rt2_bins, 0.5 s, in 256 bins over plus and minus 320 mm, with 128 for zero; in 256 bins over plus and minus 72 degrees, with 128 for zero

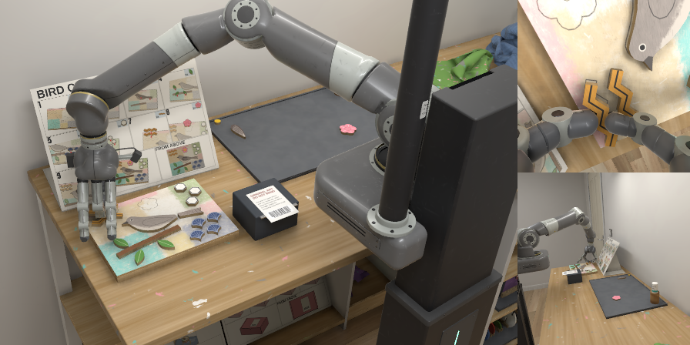R 542 474 38, -11 6 -99, -86 49 13, 6, tips 0 -18 158, 30 114 166, 0 11 160, -30 110 168. Base. Camera -720 960 1136, 64 -48 -60, -58 -81 3

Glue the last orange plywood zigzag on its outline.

0 128 128 126 128 128 128 255 128 127 128 128 128 128 128 129 129 128 128 128 128 128 128
